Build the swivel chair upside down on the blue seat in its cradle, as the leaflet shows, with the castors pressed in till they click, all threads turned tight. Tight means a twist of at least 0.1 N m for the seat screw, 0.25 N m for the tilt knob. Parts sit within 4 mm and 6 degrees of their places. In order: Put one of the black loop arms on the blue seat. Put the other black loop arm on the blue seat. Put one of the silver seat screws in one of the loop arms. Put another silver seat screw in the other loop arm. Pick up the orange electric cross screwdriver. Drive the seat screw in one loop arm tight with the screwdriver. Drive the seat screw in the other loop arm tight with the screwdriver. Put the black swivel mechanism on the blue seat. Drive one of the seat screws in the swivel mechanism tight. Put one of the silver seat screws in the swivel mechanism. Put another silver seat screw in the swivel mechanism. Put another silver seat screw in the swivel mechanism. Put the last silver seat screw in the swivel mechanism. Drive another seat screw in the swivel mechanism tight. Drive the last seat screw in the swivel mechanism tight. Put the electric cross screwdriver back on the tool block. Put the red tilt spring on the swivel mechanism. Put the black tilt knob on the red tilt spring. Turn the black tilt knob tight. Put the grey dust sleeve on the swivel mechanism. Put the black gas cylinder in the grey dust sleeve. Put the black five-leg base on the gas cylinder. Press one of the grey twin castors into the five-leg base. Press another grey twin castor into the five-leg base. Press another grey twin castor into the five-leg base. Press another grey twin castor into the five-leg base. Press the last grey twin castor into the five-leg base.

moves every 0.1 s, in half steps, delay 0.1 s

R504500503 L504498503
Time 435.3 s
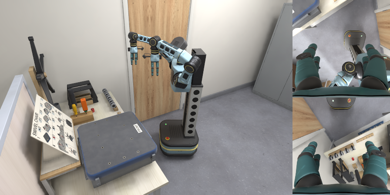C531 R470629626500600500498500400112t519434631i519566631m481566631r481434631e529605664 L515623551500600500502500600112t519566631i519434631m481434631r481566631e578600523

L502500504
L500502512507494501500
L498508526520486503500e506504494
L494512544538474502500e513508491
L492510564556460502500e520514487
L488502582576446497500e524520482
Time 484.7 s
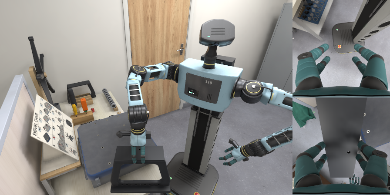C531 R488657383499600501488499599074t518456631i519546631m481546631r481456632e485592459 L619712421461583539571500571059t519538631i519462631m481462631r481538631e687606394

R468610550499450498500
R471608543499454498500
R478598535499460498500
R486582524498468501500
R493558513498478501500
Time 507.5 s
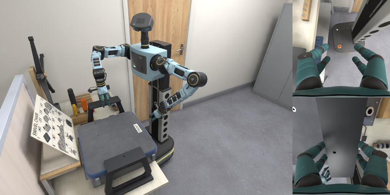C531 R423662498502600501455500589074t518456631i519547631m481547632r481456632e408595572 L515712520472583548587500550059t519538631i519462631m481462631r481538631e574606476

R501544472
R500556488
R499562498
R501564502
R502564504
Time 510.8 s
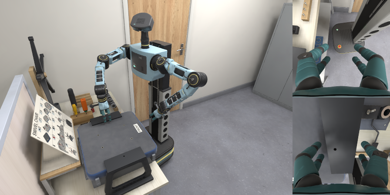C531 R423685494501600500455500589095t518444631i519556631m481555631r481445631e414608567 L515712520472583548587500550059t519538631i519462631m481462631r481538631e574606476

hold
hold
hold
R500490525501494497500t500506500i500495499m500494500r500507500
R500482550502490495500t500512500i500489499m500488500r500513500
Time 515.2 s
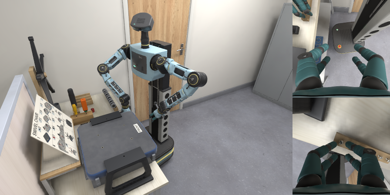C531 R452736543500600500424500565019t518482631i519518631m481518631r481483631e408634584 L515712520472583548587500550059t519538631i519462631m481462631r481538631e574606476

hold
hold
hold
hold
hold
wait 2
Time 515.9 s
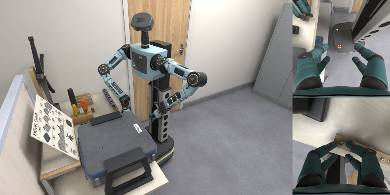C531 R452737543499600499424500565019t518482631i519518631m481518631r481483631e408635584 L515712520472583548587500550059t519538631i519462631m481462631r481538631e574606476

Rt500504500i500496500m500495500r500504500
R499502503
R499500503t500504500m500495500r500505500
Rt500504500i500496500m500495500r500505500
Rt500504500i500496500m500495500r500504500
Rt500504500i500496500m500495500r500505500
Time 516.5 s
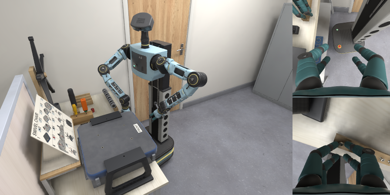C531 R452737543500600499424500565009t518488631i519514631m481510631r481489631e408635584 L515712520472583548587500550059t519538631i519462631m481462631r481538631e574606476

Rt500505500i500496500m500495500r500505500
Rt500499500i500501500m500495500
R501502502m500496500r500505500
Rt500501499i500498499m500499499r500501499
hold
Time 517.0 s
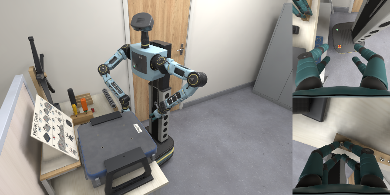C531 R452737543500600499424500565009t518489631i519514631m481507632r481493631e408635584 L515712520472583548587500550059t519538631i519462631m481462631r481538631e574606476

Rr500500499
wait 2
R501492502
R501484502
R499478503
R499474503
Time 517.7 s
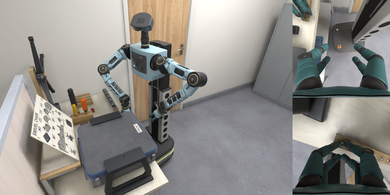C531 R452735543500600499424500565008t518489631i519514631m481507631r481492631e407634584 L515712520472583548587500550059t519538631i519462631m481462631r481538631e574606476

R499464503
R498450501500502500500
R497426499
R495404496500504500500
R488386491500506500500
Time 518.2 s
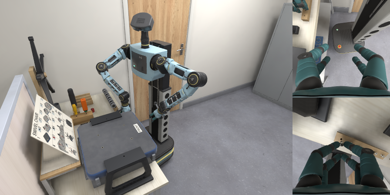C531 R452726543500600499424500565008t518489631i519514631m481507631r481492631e403627585 L515712520472583548587500550059t519538631i519462631m481462631r481538631e574606476

R481376483500506500500
R474372473501506502500
R469372464501506502500
R463376454502506499500
R459382442502506499500
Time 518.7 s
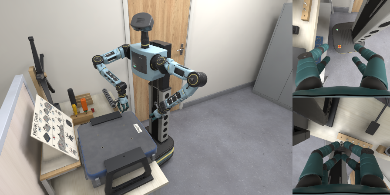C531 R446698537499600499428500569008t518489631i519514631m481507631r481492631e397613587 L515712520472583548587500550059t519538631i519462631m481462631r481538631e574606476

R454392429500506500500
R452402417
R452418403500504500500
R453434393500504500500
R456454387
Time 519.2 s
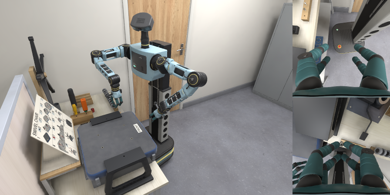C531 R437680521499600499430500571008t518489631i519514631m481507631r481492631e399605583 L515712520472583548587500550059t519538631i519462631m481462631r481538631e574606476

R461472382500502500500
R468494392
R477512408
R485524435
R492528461
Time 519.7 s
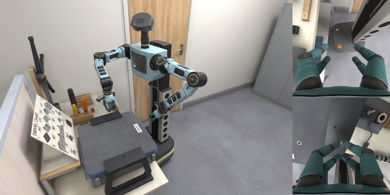C531 R430678498500600501431500572008t518489631i519514631m481507631r481492631e410607570 L515712520472583548587500550059t519538631i519462631m481462631r481538631e574606476

R495522482
hold
hold
hold
hold
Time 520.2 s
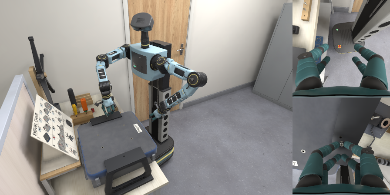C531 R430681495500600500431500572008t518489631i519514631m481507631r481492631e413609568 L515712520472583548587500550059t519538631i519462631m481462631r481538631e574606476

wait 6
R499502498
R497508495
R496510493
R496510493
R495510496
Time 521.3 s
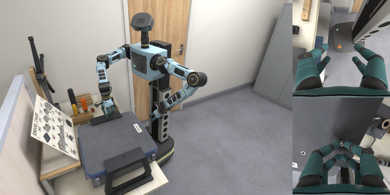C531 R429682494500600500431500572008t518489631i519514631m481507631r481492631e414610567 L515712520472583548587500550059t519538631i519462631m481462631r481538631e574606476

R497510499
R498508501
R501508502
R501508502
R501508502
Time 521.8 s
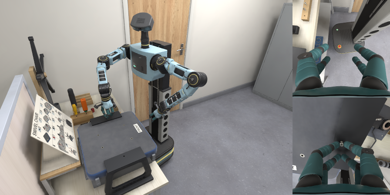C531 R429684493500600500431500572008t518489631i519514631m481507631r481492631e415611567 L515712520472583548587500550059t519538631i519462631m481462631r481538631e574606476

R499506503
R499506503
R499506503
R501508502
hold
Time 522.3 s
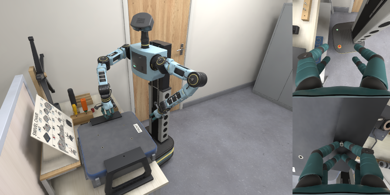C531 R428686493500600500431500572008t518489631i519514631m481507631r481492631e415612567 L515712520472583548587500550059t519538631i519462631m481462631r481538631e574606476

hold
hold
hold
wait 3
Ri500499500
Rt499500500i500499500m500499500
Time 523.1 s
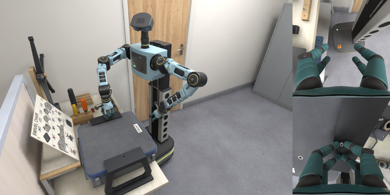C531 R429686493500600500431500572008t518490631i519514631m481507631r481492631e416612567 L515712520472583548587500550059t519538631i519462631m481462631r481538631e574606476

Rt500498500i500502500m500502500r500498500
Rt500495500i500504500m500505500r500495500
Rt500492500i500507500m500510500r500491500
Rt500492500i500508500r500489500
Rt501493501i500505500r500490501
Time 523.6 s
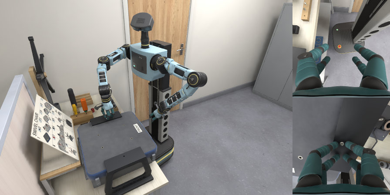C531 R429686493499600500431500572020t518483630i519520631m481515631r481486630e416613567 L515712520472583548587500550059t519538631i519462631m481462631r481538631e574606476

Rt501495501i500501500m500503500r500492501
Rt500498501i500497500r500496501
Rt500503499i500493498m500494498r500506498
Rt500510497i500485495m500486495r500516495
Rt500515494i500479491m500479490r500523490
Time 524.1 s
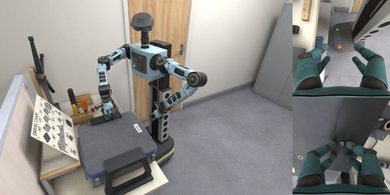C531 R429686493500600500431500572015t519484630i519515630m481512629r481486629e416613567 L515712520472583548587500550059t519538631i519462631m481462631r481538631e574606476

Rt500498502i500503502m500506502r500496502
Rt500493503i500508503
R503498501t500490504i500511504
R501484502t500496501
R501470506501500497500i500502501
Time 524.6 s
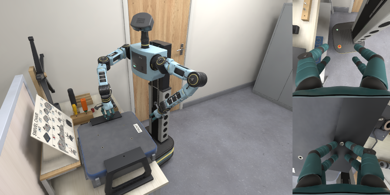C531 R429686493499600500431500572021t519482631i519519631m481517631r481483631e416612566 L515712520472583548587500550059t519538631i519462631m481462631r481538631e574606476

R500458521501498497500i500499500
R499454539503496496500t500501500
R501462572504494495500
R506474602506492494500
R515496624504492495500e429476578
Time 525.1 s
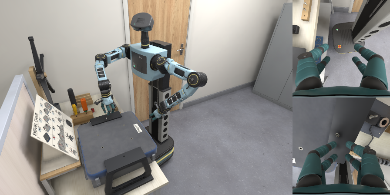C531 R429678502502600501429501570020t519482631i519519631m481518631r481482631e407607574 L515712520472583548587500550059t519538631i519462631m481462631r481538631e574606476

R521514634505492497500
R531536636505494497500
R537552630505494497500
R542568623504496498500
R546580614502496499500
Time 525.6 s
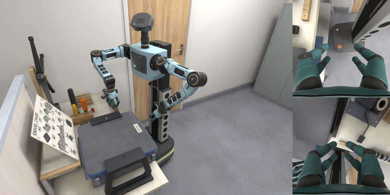C531 R436687530502600503425500567020t519482631i519518631m481518631r481482631e396607589 L515712520472583548587500550059t519538631i519462631m481462631r481538631e574606476

R549590603
R551600593500496500500
R550608580
R546616568498498501500
R541620555496500502500
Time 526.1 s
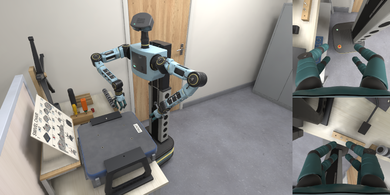C531 R445707546502600503424500565020t519482631i519518631m481518631r481482631e395617593 L515712520472583548587500550059t519538631i519462631m481462631r481538631e574606476

R535620543
R526608531496500502500
R518590520496500502500
R510566510
R506544506496500502500
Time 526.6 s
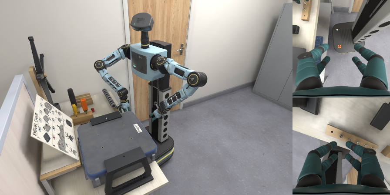C531 R450728551501600501424500565020t519482631i519518631m481518631r481482631e400630592 L515712520472583548587500550059t519538631i519462631m481462631r481538631e574606476

R502524504
R499510503
hold
hold
hold
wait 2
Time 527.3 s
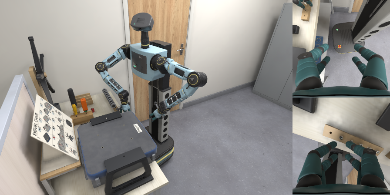C531 R450731552500600500424500565020t519482631i519518631m481518631r481482631e401632592 L515712520472583548587500550059t519538631i519462631m481462631r481538631e574606476

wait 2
R497510499
R495520496
R493524495
R494522497
R496520497
R500520500
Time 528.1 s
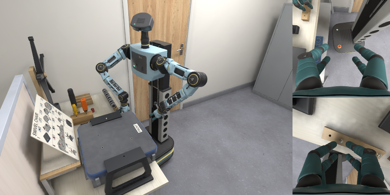C531 R449735551500600500424500565020t519482631i519518631m481518631r481482631e403634591 L515712520472583548587500550059t519538631i519462631m481462631r481538631e574606476

R500518500
R500514500
R498510501
R499506503500498500500e502498495
hold
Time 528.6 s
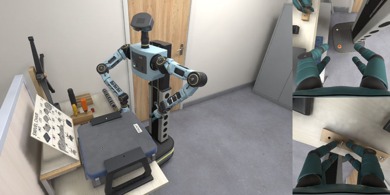C531 R449737550500600500424500565020t519483631i519519631m481518631r481482631e404635591 L516712520472583548587500550059t519538631i519462631m481462631r481538631e574606476

Rt500499500
Ri500499500
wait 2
R499504503t500504500i500495500m500495500r500505500
R496502502i500496500
Rm500495500r500506500
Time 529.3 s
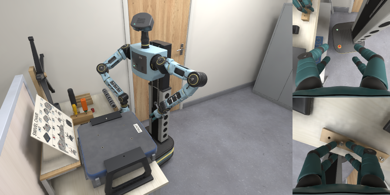C531 R449737550500600500424500565016t519484631i519517631m481515631r481485631e404635590 L515712520472583548587500550059t519538631i519462631m481462631r481538631e574606476

Rt500504500i500495500m500495500r500506500
R499500503t500504500m500495500r500506500
Rt500504500i500496500m500495500r500506500
Rt500504500i500495500m500495500r500506500
Rt500499500i500501500m500495500
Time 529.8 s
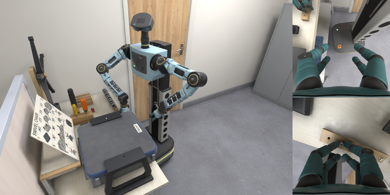C531 R448737550500600500424500565009t519488631i519513631m481509631r481492631e403635590 L515712520472583548587500550059t519538631i519462631m481462631r481538631e574606476

Rt500501499i500498499m500499499r500501499
hold
Rt500502500m500498499r500502499
Ri500497500r500502499
hold
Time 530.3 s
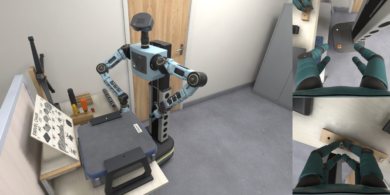C531 R448737550500600500424500565008t519489631i519513631m481508631r481494631e403635590 L515712520472583548587500550059t519538631i519462631m481462631r481538631e574606476

hold
R499494503
R499486503
R501476502
R501470502
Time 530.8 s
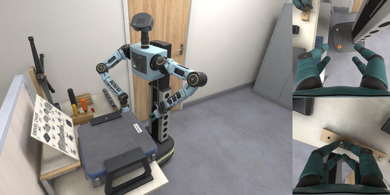C531 R448735550500600500424500565008t519489631i519512632m481508631r481494631e403634591 L515712520472583548587500550059t519538631i519462631m481462631r481538631e574606476

R501460502
R499444498500502500500
R501420493500504500500
R500396484500504500500
R501380472500504500500
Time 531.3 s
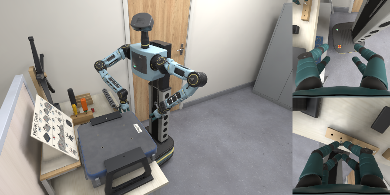C531 R448722549500600500425500566008t519489631i519512632m481508631r481494631e399627592 L515712520472583548587500550059t519538631i519462631m481462631r481538631e574606476

R500370459500506500500e483428486
R501368447500506500500e491430480
R501370440500506500500e497428474
R501374436500504500500e503438473
R502380433500504500500
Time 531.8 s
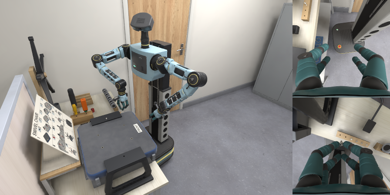C531 R448694537500600499428501569008t519489631i519512632m481507631r481494631e397613588 L515712520472583548587500550059t519538631i519462631m481462631r481538631e574606476

R501394436500504500500
R502410444500504500500
R502434458
R503454471
R500474484
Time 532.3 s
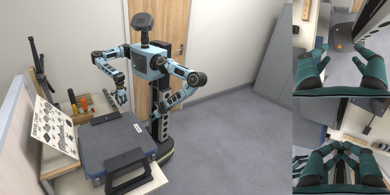C531 R448679528500600499429500570008t519489631i519512632m481507631r481494631e399605583 L515712520472583548587500550059t519538631i519462631m481462631r481538631e574606476

R501486493
hold
hold
hold
hold
B501504500
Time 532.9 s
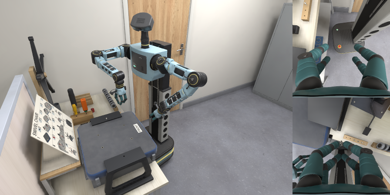C531 R448677526500600499429500570008t519489631i519512632m481507631r481494631e399605583 L515712520472583548587500550059t519538631i519462631m481462631r481538631e574606476

B502511499
B503520499
B505528498
B506536498
B507542497
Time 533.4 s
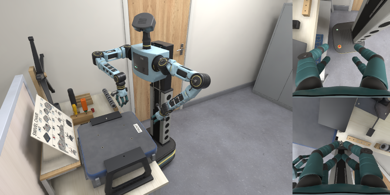C531 R454677516500600499429501571008t519489631i519512632m481507631r481494631e405605573 L521712510473583548587500549059t519538631i519462631m481462631r481538631e579606465

B508548497
B509553497
B510557497
B511559497
B511561496
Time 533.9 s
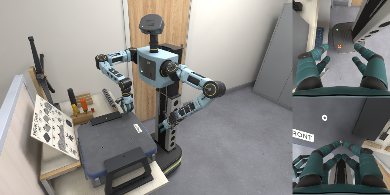C531 R467677491500600499430500572008t519489631i519512632m481507631r481494631e418605548 L533712484473583549587500548059t519538631i519462631m481462631r481538631e591606439

B510562496
B510561496
B510558497
B510555497
B509552497
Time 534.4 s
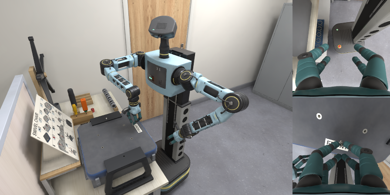C531 R481677463500600499431500572008t519489631i519512632m481507631r481494631e433605521 L547712455474583549588500547059t519538631i519462631m481462631r481538631e604606409

B508547497
B507540497
B506533498
B504526499
B503518499
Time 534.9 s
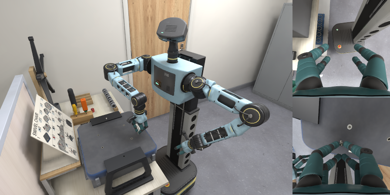C531 R489677445500600499432500573008t519489631i519512632m481507631r481494631e442605504 L556712436474583549589500546059t519538631i519462631m481462631r481538631e613606390

B502510499
hold
hold
hold
hold
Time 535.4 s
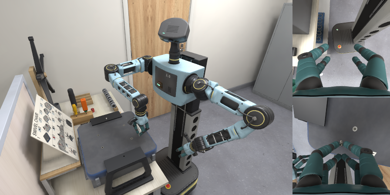C531 R490677443500600499432501573008t519489631i519512632m481507631r481494631e443605502 L557712434474583549589500546059t519538631i519462631m481462631r481538631e613606387

hold
R490500482
R478500464500502500500
R462502439
R450504418500504500500
